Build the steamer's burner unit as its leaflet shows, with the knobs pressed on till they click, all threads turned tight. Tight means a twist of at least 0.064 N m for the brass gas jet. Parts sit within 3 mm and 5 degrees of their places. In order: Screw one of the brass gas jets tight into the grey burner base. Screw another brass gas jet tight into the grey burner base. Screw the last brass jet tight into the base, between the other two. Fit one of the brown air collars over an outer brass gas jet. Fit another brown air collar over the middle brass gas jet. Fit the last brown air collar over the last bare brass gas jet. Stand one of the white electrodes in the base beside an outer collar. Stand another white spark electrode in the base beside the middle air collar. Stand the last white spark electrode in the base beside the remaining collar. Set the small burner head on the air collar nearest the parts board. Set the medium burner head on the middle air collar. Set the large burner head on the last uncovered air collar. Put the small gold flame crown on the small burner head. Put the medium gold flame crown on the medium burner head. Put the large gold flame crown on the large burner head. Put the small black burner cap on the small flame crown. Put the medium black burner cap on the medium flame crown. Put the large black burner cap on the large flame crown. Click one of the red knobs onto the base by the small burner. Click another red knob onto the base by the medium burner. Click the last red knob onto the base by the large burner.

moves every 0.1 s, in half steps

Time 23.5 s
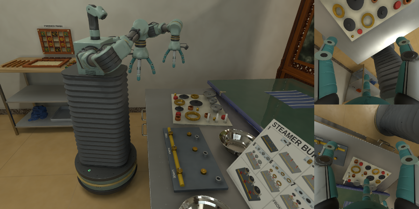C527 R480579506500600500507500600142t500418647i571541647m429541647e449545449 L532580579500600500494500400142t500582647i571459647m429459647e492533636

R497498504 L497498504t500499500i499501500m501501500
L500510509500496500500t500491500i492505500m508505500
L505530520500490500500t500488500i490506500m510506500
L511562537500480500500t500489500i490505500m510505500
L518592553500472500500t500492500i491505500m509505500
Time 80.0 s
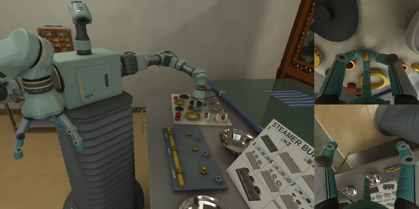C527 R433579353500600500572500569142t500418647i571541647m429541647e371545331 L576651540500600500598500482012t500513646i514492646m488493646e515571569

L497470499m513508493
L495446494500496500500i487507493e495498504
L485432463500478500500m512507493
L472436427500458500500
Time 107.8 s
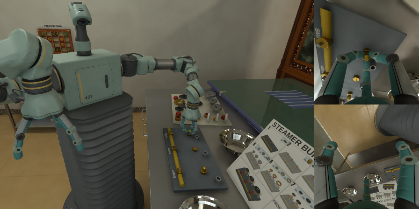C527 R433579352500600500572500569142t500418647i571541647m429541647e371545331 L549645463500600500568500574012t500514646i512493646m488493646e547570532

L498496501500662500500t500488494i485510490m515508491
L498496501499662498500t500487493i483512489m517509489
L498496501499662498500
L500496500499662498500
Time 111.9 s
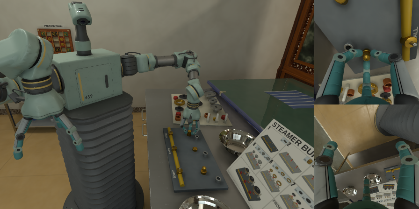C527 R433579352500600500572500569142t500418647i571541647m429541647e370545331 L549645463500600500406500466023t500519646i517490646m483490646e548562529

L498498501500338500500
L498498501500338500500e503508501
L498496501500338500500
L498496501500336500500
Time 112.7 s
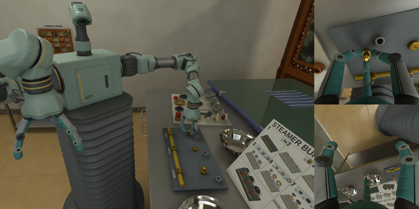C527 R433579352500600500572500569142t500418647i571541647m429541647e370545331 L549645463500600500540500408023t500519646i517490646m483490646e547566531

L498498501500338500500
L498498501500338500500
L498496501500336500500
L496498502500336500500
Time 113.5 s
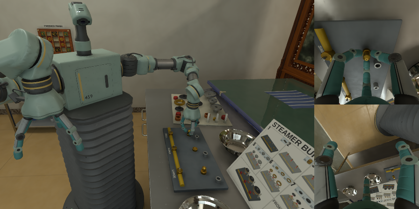C527 R433579352500600500572500569142t500418647i571541647m429541647e370545331 L549646463500600500577500564023t500519646i517490646m483490646e547570532

L498498501500346500500
L498498501500386500500
L498498501500432500500
L498496501
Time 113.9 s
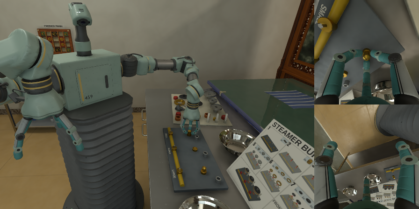C527 R433579352500600500572500569142t500418647i571541647m429541647e370545331 L549646463500600500523500597023t500519646i517490646m483490646e546571532

hold
hold
hold
Lt500497500i497502500m503501500
Lt500496500i496502500m504502500
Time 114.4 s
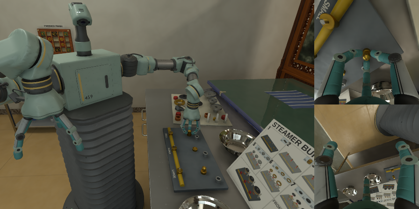C527 R433579352500600500572500569142t500418647i571541647m429541647e370545331 L549645463500600500515500599022t500519646i517490646m483491646e546571532

hold
Lt500496500i496502500m504502500
Lt500498499i497502499m502501499
Lt500493497i491505495m509505495
Lt500489494i486508491m514508491
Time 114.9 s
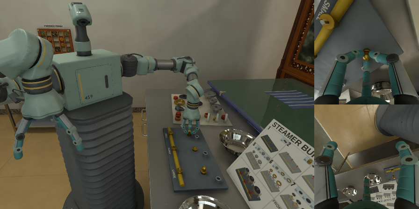C527 R433579352500600500572500569142t500418647i571541647m429541647e370545331 L549645463500600500515500599014t500515646i513492646m487492646e546571532

Li485509491
L498496501500508500500m514508492
L498496501500548500500t500490495i486508492
L498496501500594500500
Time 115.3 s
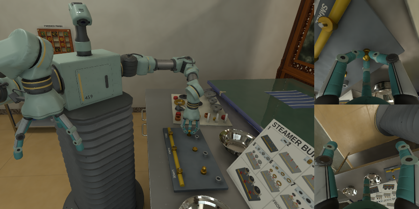C527 R433579352500600500572500569142t500418647i571541647m429541647e370545331 L549646463500600500527500596012t500514645i512493645m488493645e546571532

L498496501500632500500e504490494
L498496501500650500500
L498496501499656498500t500488494i484509490m516509490
L498496501499658498500t500487493i482510489m518510489
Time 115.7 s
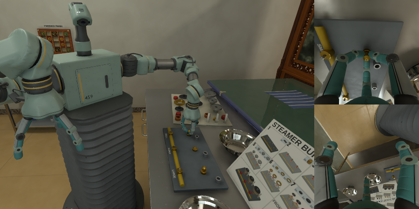C527 R433579352500600500572500569142t500418647i571541647m429541647e370545331 L549646463500600500581500559012t500514645i512493645m488493645e547570532

L498496501499660498500t500486492i481510488m519511488e505482491
L498496501500660500500
L497496499500660500500
L497496499500660500500
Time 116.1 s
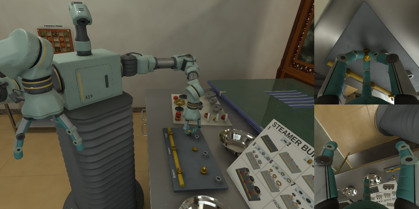C527 R433579352500600500572500569142t500418647i571541647m429541647e370545331 L549646463500600500594500467011t500514645i512493645m488493645e547567531

L497496499499660498500
L497496499499660498500
L497496499499660498500
L497496499502660499500
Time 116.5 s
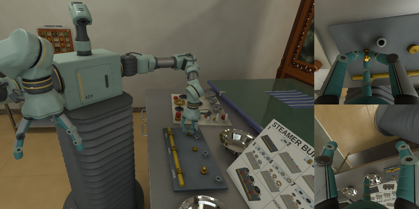C527 R433579353500600500572500569142t500418647i571541647m429541647e370545331 L549646463500600500547500412011t500513645i512493645m488493645e547566531

L498496501502660499500e506486490
L498496501500660500500
L496496502500660500500
L496496502500660500500
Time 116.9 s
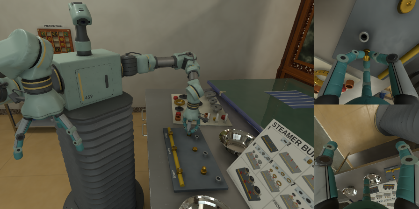C527 R433579352500600500572500569142t500418647i571541647m429541647e370545331 L549646463500600500454500411011t500513645i511493645m488493645e548564530

Re502502499 L496496502500662500500e504484489
L498496501500662500500
L498496501500660500500
L498496501500660500500
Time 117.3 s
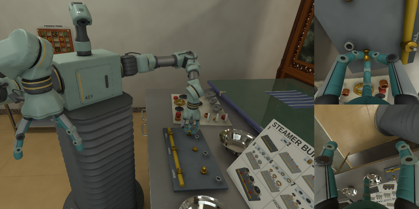C527 R433579352500600500572500569142t500418647i571541647m429541647e370545331 L549646463500600500403500477011t500514645i510491645m486495645e548562529

L498496501500660500500t500491496i490509493m515505492
L498496501499652498500i490512493m517502492
L498494501499612498500i493513493m516499493
L498496501500568500500i493514493m517497493
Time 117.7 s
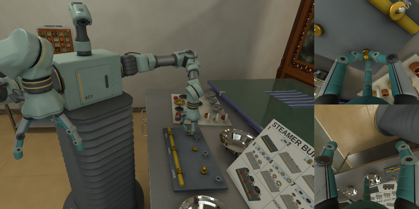C527 R433579353500600500572500569142t500418647i571541647m429541647e370545331 L549646463500600500413500549012t500514645i509489645m486498645e548561529

L498496501500530500500t499489495i491517492m519498492
Lt499488493i490519490m521498490
L497496499t499486492i488521488m523499489
Lt499486492i489522488m523498489
Lt499489495i489514491m516502492
Lt500496499i497506498m506500498
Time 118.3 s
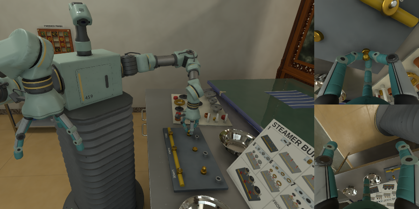C527 R433579353500600500572500569142t500418647i571541647m429541647e370545331 L549646463500600500417500556012t500514646i509488645m487499644e548561529

Lt500501500i501500500m499499500
Lt500502500i502499500m498498500
Lt500503500i504499500m498497500
Lt500503500i504499500m498497500
Li503499500
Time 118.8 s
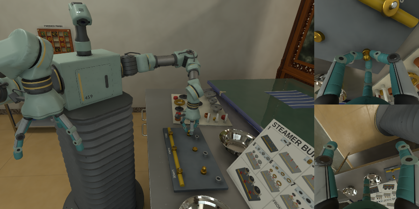C527 R433579352500600500572500569142t500418647i571541647m429541647e370545331 L549646463500600500417500556018t500517646i512487645m483497645e548561529

hold
L498492501t500501500i503500501m499497501
L498470501t500502500i504502501m499495501
L502446504500494500500i504502501m499495501
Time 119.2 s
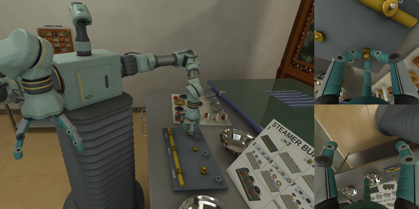C527 R433579352500600500572500569142t500418647i571541647m429541647e370545331 L549644463500600500417500556023t500520646i516488646m482493646e548560529

L512434516500468500500t500502501m499496501
L528434531500438500500i502501501
L544446546500404500500i502501500
L556458558500380500500
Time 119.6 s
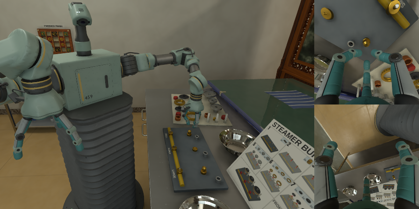C527 R432579352500600500572500569142t500418647i571541647m429541647e370545331 L554634467500600500403500525026t500521647i518489647m482490646e545559535

L563466563500364500500m500499500
L566470566500358500500
L566472566500356500500
L566472566500356500500
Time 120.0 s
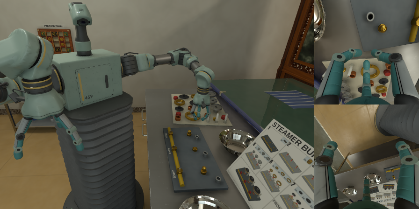C527 R433579353500600500572500569142t500418647i571541647m429541647e370545331 L565630477500600499412500452026t500521647i519489646m482489646e541561543

L565472569500356500500
L565472569500356500500
L565472569500354500500
L566472566500354500500
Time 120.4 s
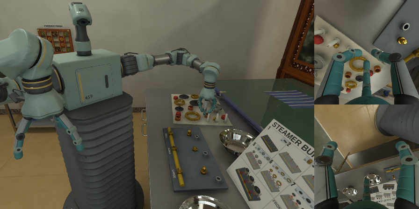C527 R433579353500600500572500569142t500418647i571541647m429541647e370545331 L575626488500600499472499404026t500521647i519489646m482489646e538563548

L566472566500354500500
L566470566503356501500
L566470566502356499500
L565472567502358499500
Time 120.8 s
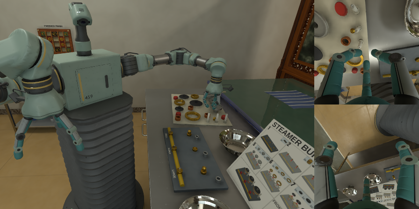C527 R433579353500600500572500569142t500418647i571541647m429541647e370545331 L586622498500600500548500412026t500521647i519489646m482489646e537563549

L563478563500362500500
L557490560500370500500
L547526549500394500500
L535560537502420499500e509502487
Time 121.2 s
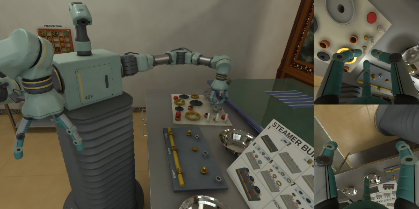C527 R433579353500600500572500569142t500418647i571541647m429541647e370545331 L595623507500600499592500460026t500521647i519489646m482489646e537563548

L521586521502450499500e509504487
L510592511e511506486
L503580505e510508489
L499562503499496498500e509508491
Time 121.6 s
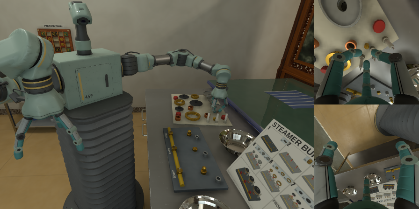C527 R433579353500600500572500569142t500418647i571541647m429541647e370545331 L598637509499600500597501476026t500521647i519489646m482489646e539564546

L498536501e506506493
Le505502496
L496504500
hold
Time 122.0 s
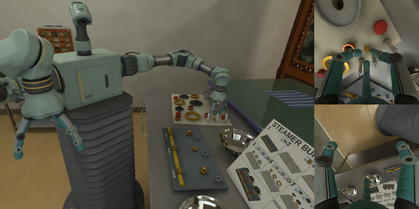C527 R433579353500600500572500569142t500418647i571541647m429541647e370545331 L598640509500600500597500476026t500521647i519489646m482489646e539564546

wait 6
L497494499
hold
hold
hold
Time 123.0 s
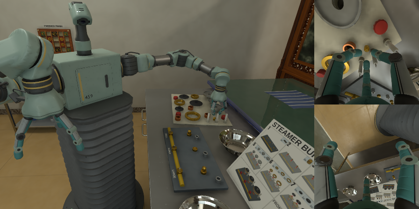C527 R433579353500600500572500569142t500418647i571541647m429541647e370545331 L597640509500600500597500476026t500521647i519489646m482489646e539564546

hold
L496520500
L497544499
L496558500
L497554499
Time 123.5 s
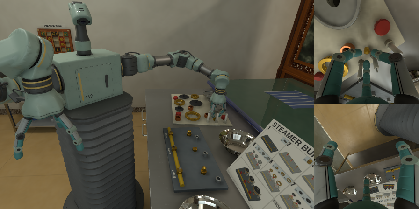C527 R433579353500600500572500569142t500418647i571541647m429541647e370545331 L597646509500600500597500476026t500521647i519489646m482489646e540565544

L498536501
hold
hold
hold
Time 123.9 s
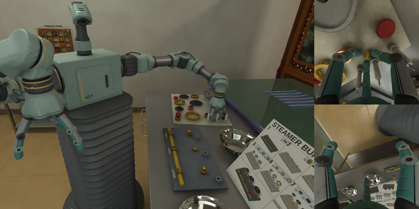C527 R433579353500600500572500569142t500418647i571541647m429541647e370545331 L597650509500600500597500476026t500521647i519489646m482489646e541566543

hold
Lt500495500i497502500m503502500
L497496499t500494500i496502500m504502500
Lt500494500i496502500m504502500
Lt500495500i496502500m504503500
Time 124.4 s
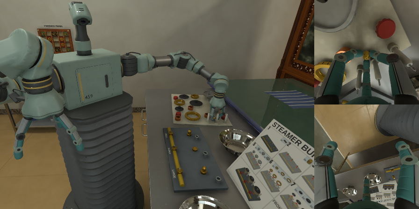C527 R433579353500600500572500569142t500418647i571541647m429541647e370545331 L597651509500600500597500476019t500517647i516491646m484491647e541566543

Li496502500m504503500
Li499500500m501501500
Lt500493497i493504496m507504496
Lt500488493i486508491m514508491
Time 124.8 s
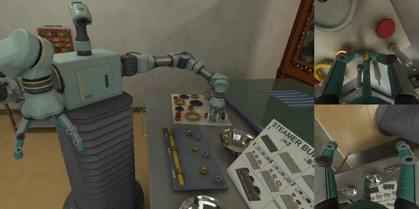C527 R433579353500600500572500569142t500418647i571541647m429541647e370545331 L597650508500600500597500476014t500514647i514492647m487492647e541566543

L496492502t500485491i482511488m518510488
L496470502
L497442499t500487493
L497406499
